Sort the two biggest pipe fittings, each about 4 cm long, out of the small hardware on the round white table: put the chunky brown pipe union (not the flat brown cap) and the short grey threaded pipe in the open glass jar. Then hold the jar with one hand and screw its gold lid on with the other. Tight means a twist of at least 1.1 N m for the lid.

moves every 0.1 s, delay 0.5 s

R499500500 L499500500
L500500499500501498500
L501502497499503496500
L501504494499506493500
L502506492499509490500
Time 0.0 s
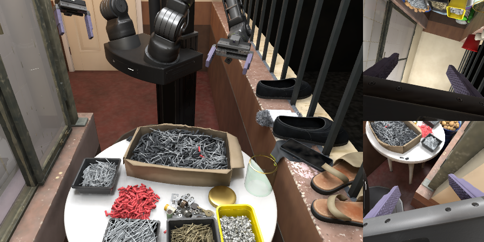C534 R397589532524573436431467436110e414510647 L536591461467513406595507468110e529521574

L503508490499510487500
L503508490498511486500
L503508490498512486500
L504509490498511486500
L504509489498511486500
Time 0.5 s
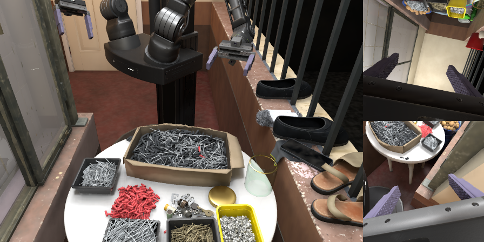C534 R397589532524573436431467436110e414510647 L537593459462514409592499461110e532521571

L504508490499511486500
L504508490499511486500
L504509490498511486500
L504509490498511486500
L505509490498511485500
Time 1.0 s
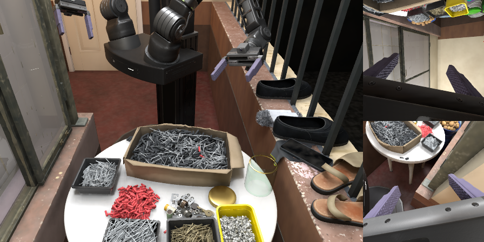C534 R397589532524573436431467436110e414510647 L539598453448523418578474443110e540525562

L505509490498511485500
L505509490499511486500
L505509490498511486500
L505509490498511486500
L505509491498511485500
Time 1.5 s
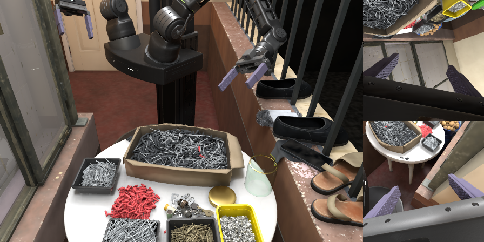C534 R397589532524573436431467436110e414510647 L542603447438535430553453430110e546528553

L505508490498511485500
L506509490498511486500
L506509490498511486500
L506509491499511485500
L505508491499511485500
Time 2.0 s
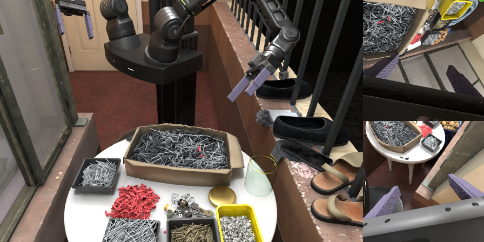C534 R397589532524573436431467436110e414510648 L545608442435550442522439423110e549532543

L506509491498512486500
L506509490498511486500
L506510490498511485500
L506509491498511485500
L507509491498511486500
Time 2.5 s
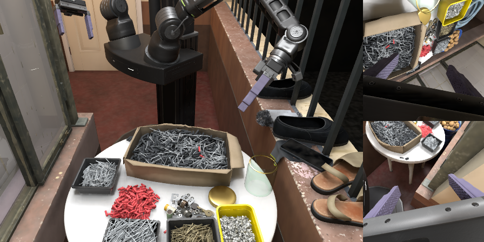C534 R397589532524573436431467436110e414510648 L549614436440565454487435425110e550534534

L507510491498511486500
L507510492498511486500
L507510492498511485500
L506510491498511485500
L506510491498512486500
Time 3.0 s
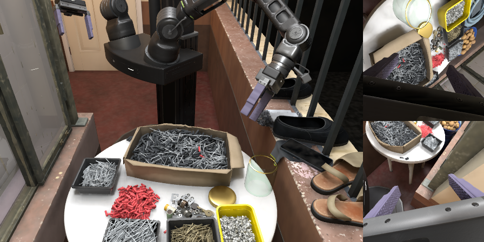C534 R397589532524573436431467436110e414510648 L553620430450579464454441434110e550536526

L506510492498512486500
L507510492498511485500
L507510492498511485500
L506510492498511486500
L506511492498511486500
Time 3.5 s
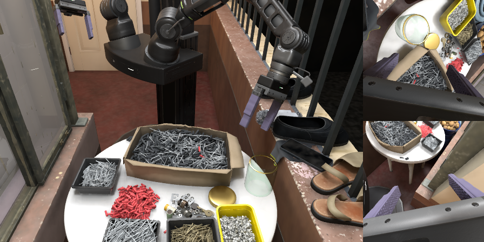C534 R397589532524573436431467436110e414510648 L557626425466589470426455450110e548538520

L506511491497511486500
L506510492497511486500
L506509493498511486500
L504507494499508489500
L503505497499505493500
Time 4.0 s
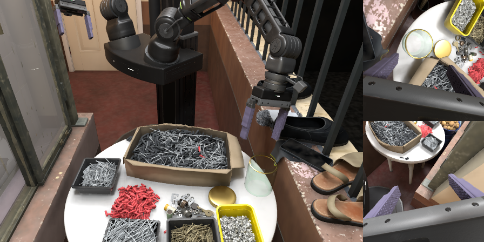C534 R397589532524573436431467436110e414510648 L561632420484595472407476471110e546538515

L502502499499503496500
hold
L499499500
hold
hold
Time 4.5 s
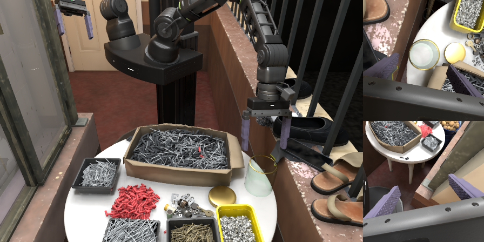C534 R397589532524573436431467436110e414510648 L564638416501595470401498490110e544538511

hold
L499499501
L499498502
hold
L499499501
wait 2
L498505499
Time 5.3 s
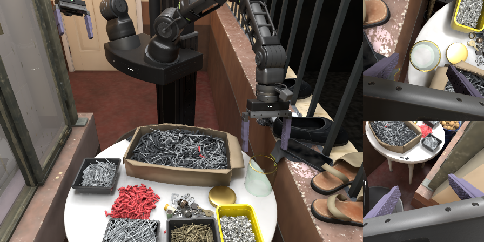C534 R397589532524573436431467436110e414510648 L564639416503595469400500492110e543537510

L497512496
L497519493
L498524492
L499525492
L499524493e508521493
L500519494e508520496
L500513496e506515497
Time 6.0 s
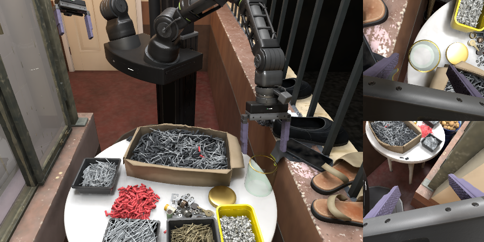C534 R397589532524573436431467436110e414510648 L564641415502595469400500492110e544539509

L500506498
hold
hold
hold
hold
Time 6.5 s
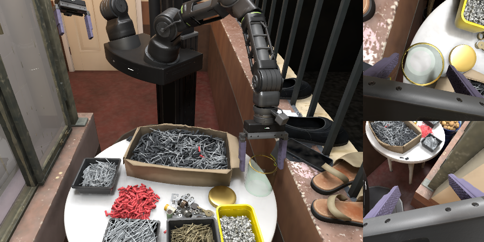C534 R397589532524573436431467436110e414510648 L563655410502595470400500492110e548550504

L499499501500500500466
hold
hold
hold
hold
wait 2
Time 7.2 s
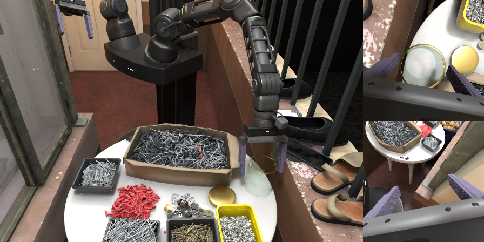C534 R397589532524573436431467436110e414510647 L563657410502595469400500492110e548552504

hold
hold
hold
R507502495499499498500 L500490501
R516504488498497496500 L500479501
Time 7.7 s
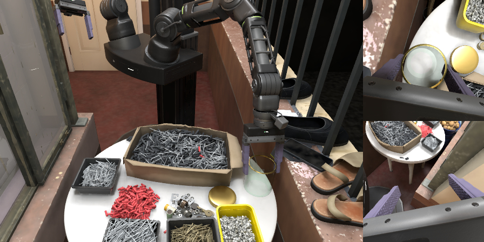C534 R397589532524573436431467436110e414510647 L563657410502595469400500492088e548552504

R526507481498494493500 L499465500
R535510475497493491500 L499454500
R541513472496493489500 L497448502
R543515471495494489500 L493450505
R543516471495495489500 L483460512
R543518472496496489500 L473472519
R542519473496498489500 L463486526
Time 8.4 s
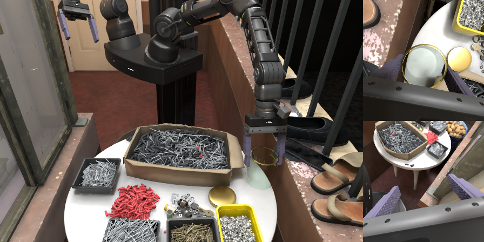C534 R407592525533569436432471433110e409509643 L563646410503595469400500491088e547547506

R541520473496499489500 L457495530e469465516
R541520473496499489500 L456499532e462466513
R539518474495500490500 L458499531
R529514480496501492500 L467500525
R521509487497501494500 L477502518e478487505
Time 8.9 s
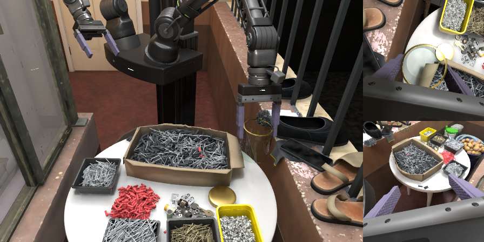C534 R431602508553556436434480427110e394507618 L554625416503595469400500492088e540531514

R517506489498501496500 L482501515e498495510
R516506489498501496500 L483498514e508499515
R518507489498500495500 L481497515
R527512483497500493500 L470498521
R536516475496500491500 L460499528
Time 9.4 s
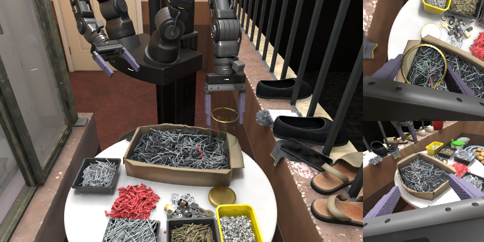C534 R450612494562542434432487428110e386516588 L533625431503595469400500492088e519513521

R540519473496500490500 L458500530
R541519473495500489500 L461500528
R541518473495499489500 L471499521
R541517472496499490500 L481499514
R541513470497499493500 L490499507
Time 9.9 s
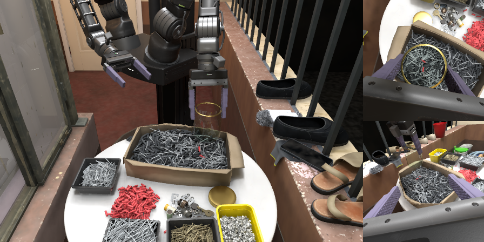C534 R463618485566533432431492428110e388524572 L520626441503595469400500491088e521512529

R539511469
R537507469
R533504470
R528503475
R522502480
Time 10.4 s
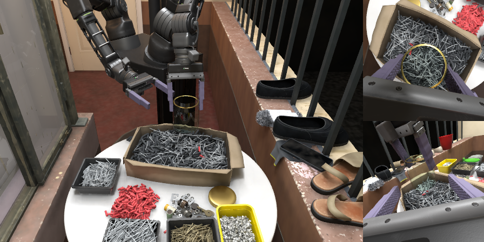C534 R486628469572514432431500427110e396549548 L505626452503595469400500491088e523511538

R517501485
R513500489
R507499494
hold
hold
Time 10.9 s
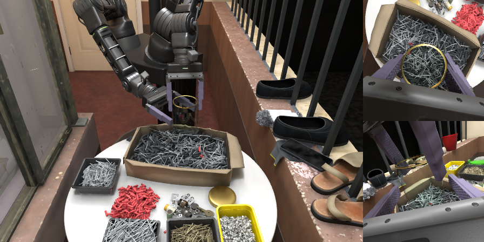C534 R505632452573513432432500427110e411563540 L504626452503595469400500492088e523511538

R500499501500500499460
R500499501500500499460
R499499501500500500460
hold
hold
R500499501500500500460
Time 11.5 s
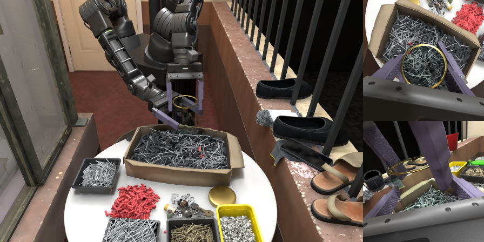C534 R509633448572513432432500427110e416567539 L504626452503595470400500492088e523511538

R500499501500500500460
R499499500499501500490
R499499500499501500490
R499499501500500500490 L500499503
hold
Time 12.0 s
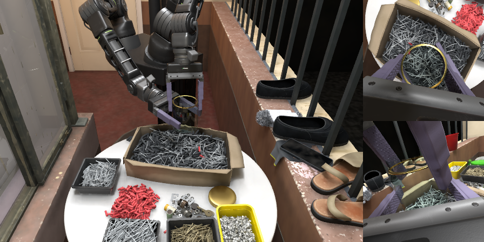C534 R509633448572513432432500427092e416567539 L504626452503595469400500492088e523511538

hold
hold
hold
hold
L500499502500500500516
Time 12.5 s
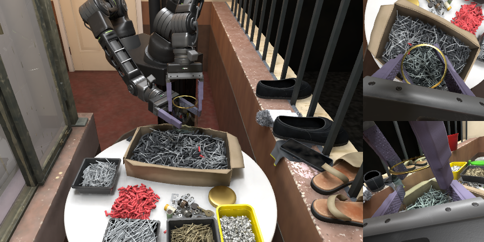C534 R509633448572512432432500427089e416567539 L504626452502595469400500492088e523511538

hold
R500498500
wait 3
L500494502
L499486505
L499476509
L499465513
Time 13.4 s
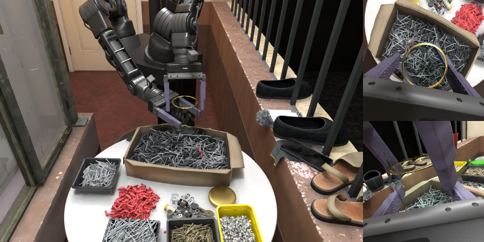C534 R509633448572513432431500427089e416567539 L504626452502595469400500492104e523511539

L499463511500499500460
L498469504500498500460
L497480489501496500460
L496491472501492500500
L495499459500489500500
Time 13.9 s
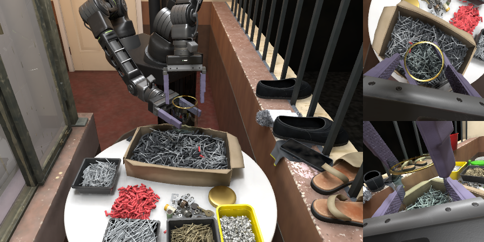C534 R509633448572512432431500427089e416567539 L504618454502595469400500492104e526512544

L495502452499487499460
L495505450499486499460
L496511450499485500460
L496518453499485500463
L497527458499485500500
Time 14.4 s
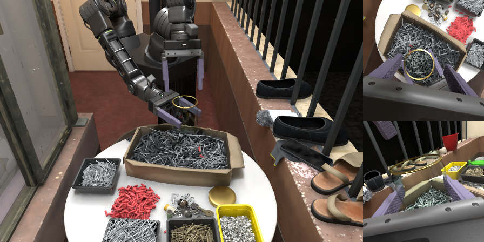C534 R509633448572512432431500427089e416567539 L503607448505595470402500482091e526512546

L498535464499486500500
L499541470499486500500
L498544473498486500500
L499544474498486500500
L499543476499487500500
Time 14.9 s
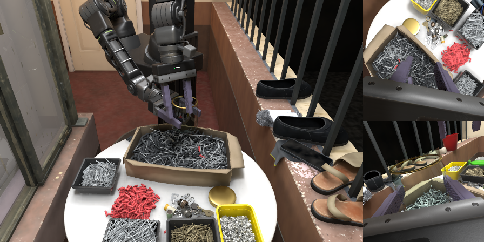C534 R509633448572512432431500427089e416567539 L499614420514596474410501456046e506511516

L499542478499488500500
L499534482498490500500
L499523488498493501500
L500512494499496501500
L501504498499498500500
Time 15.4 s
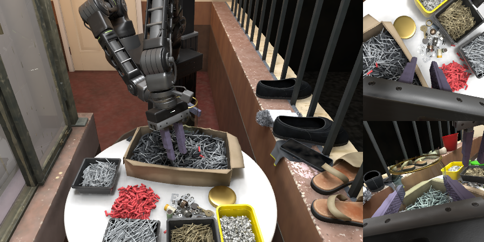C534 R509633448572512432431500427089e416567539 L498638403521596479426501433031e488525492

hold
hold
hold
hold
hold
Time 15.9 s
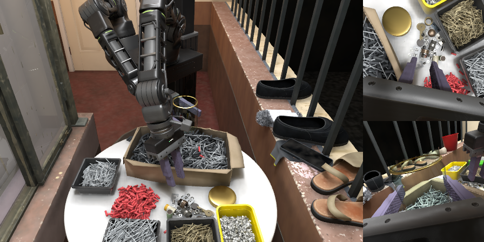C534 R509633448572512432431500427089e416567539 L497652396523596481436500423031e481540480

L500498501
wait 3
L502507500
L504517497
L506527495
L508531494500499500500
L507526495
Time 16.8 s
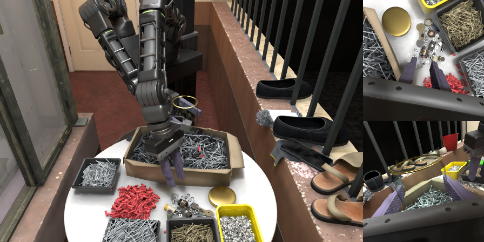C534 R509633448572512432431500427089e416567539 L497652396523595481436500423031e481540480

L505518497
L503513499
L502510499
L502505500
hold
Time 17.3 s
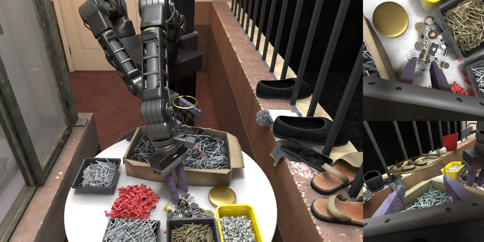C534 R509633448572512432431500427089e416567539 L501665393524595482437501423031e481549475

hold
L499498501500500500497
hold
hold
hold
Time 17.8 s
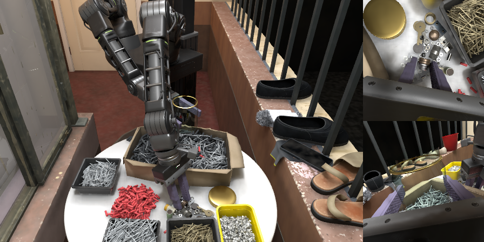C534 R509633448572512432431500427089e416567539 L502671392523595481437500423031e482555472

L501499501500500500497
hold
L500499502499500500497
hold
L500498501500500500497
L500498501
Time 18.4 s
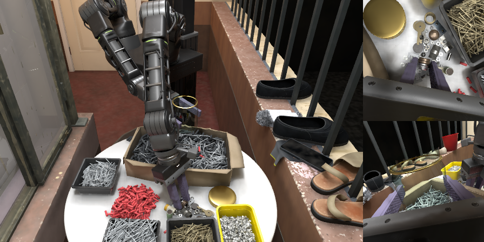C534 R509633448572512432431500427089e416567539 L502671391523595481437500423028e482555472

hold
hold
hold
L500490501
L500481501
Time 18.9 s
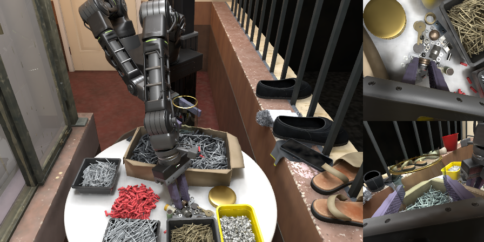C534 R509633448572512432431500427089e416567539 L502671391523595481437500422025e482555472

L500472503500502500500
L500466507501504500500
L500458512501507501500
L500454516502510501500
L500451518503511501500
L499451518503511501500
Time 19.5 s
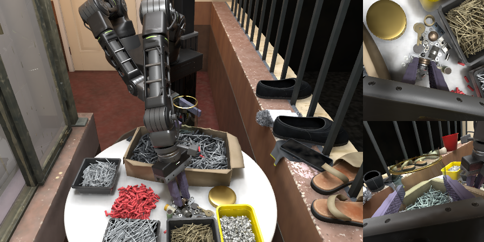C534 R509633448572512432431500427089e416567539 L502667391523595481437500423025e482552473

L500451518502511501500
L500452519503511501500
L500453522503511501500
L500454525503512501500
L501458531503513501500
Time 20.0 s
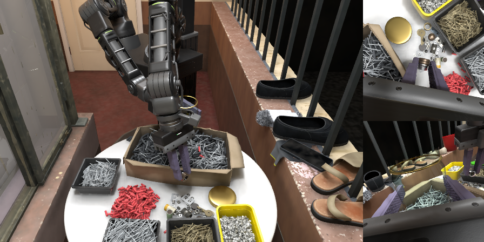C534 R509633448572512432431500427089e416567539 L502645398519596480426501433025e487534484

L500464537503514501500
L500472543504514501500
L501480548504513502500
L501489551503512502500
L501496552503512501500
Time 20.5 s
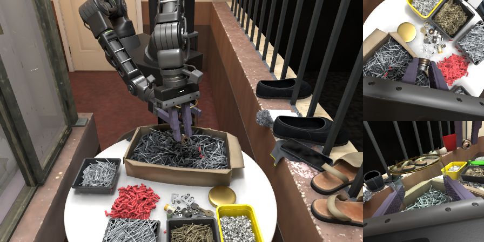C534 R509633448572512432431500427089e416567539 L502619409513597480413502451025e497518500

L501499549503511501500
L501501545503510501500
L501501534502507500500
L500500522502504500500
L500500512
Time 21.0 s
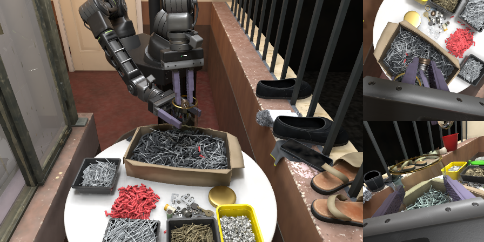C534 R509633448572512432431500427089e416567539 L503605432505598483403501475025e511509523

L500500504501501500500
hold
hold
L500507500
L501517499
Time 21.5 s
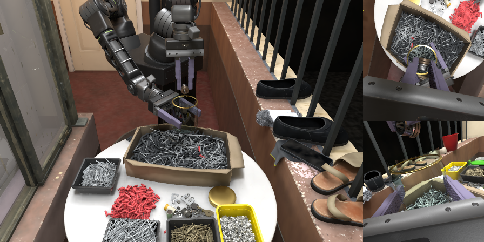C534 R509633448572512432431500427089e416567539 L503606453502599485400500491025e519509541

L501529497
L500538495
L500543495
L501542496
L501533496
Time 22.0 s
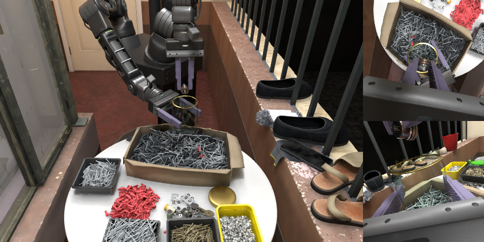C534 R509633448572512432431500427089e416567539 L504607453501599486400500492025e519509540

L500523498
L500517499
L500512499499500500503
L500506500
hold
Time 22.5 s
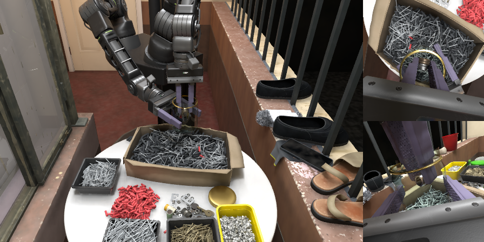C534 R509633448572512432431500427089e416567539 L504629450502599487400500492025e513509526

hold
hold
hold
hold
hold
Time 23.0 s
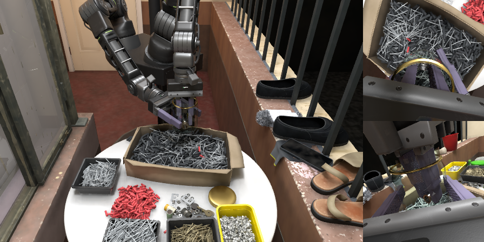C534 R509633448572512432431500427089e416567539 L504638449501599486400500492028e509511518

L500490503
L500479504
L499465506
L499455507
L499451508
L499452508501500500509
L499463501500501500500
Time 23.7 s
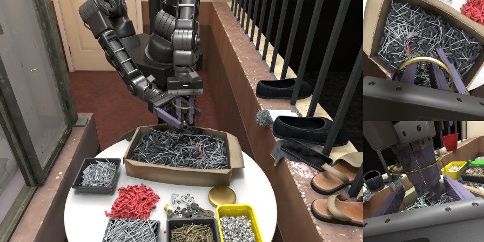C534 R509633448572512432431500427089e416567539 L504635449501599486400500492028e510510520

L500477492500504501500
L502489476499508501500
L503498461498512501500
L504502451497515501500
L504503448497516501500
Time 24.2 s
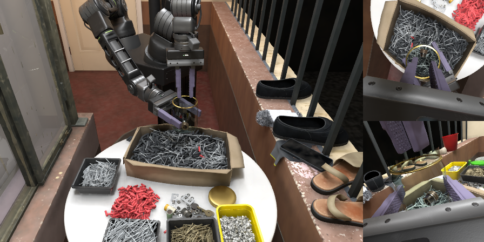C534 R509633448572512432431500427089e416567539 L504611452501599485400500492028e518509537

L504507448496517501500
L505513449495518501500
L505522453495518501500
L504531459495518502500
L503538465495518502500
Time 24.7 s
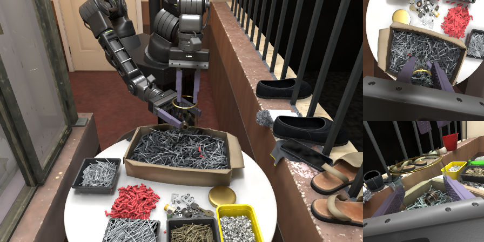C534 R509633448572513432431500427089e416567539 L505608432496598483401498513037e513510526

L503543470495517501500
L502545473496516501500
L502545473496516502500
L502544474495516502500
L502540478496514502500
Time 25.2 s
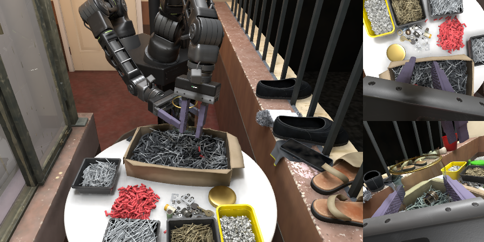C534 R509633448572513432431500427089e416567539 L507621406486597480411497546037e500519499

L501529484497510501500
L501519490497507500500
L500508496
L501501500
hold
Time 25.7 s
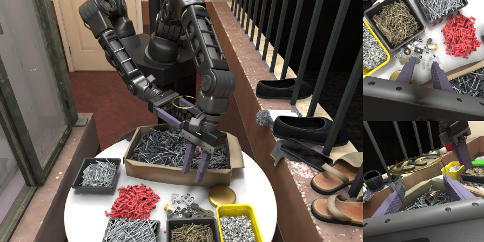C534 R509633448572513432431500427089e416567539 L508646390477595480431498572037e502542479

hold
L498507499
L495515497
L493524495
L492528494
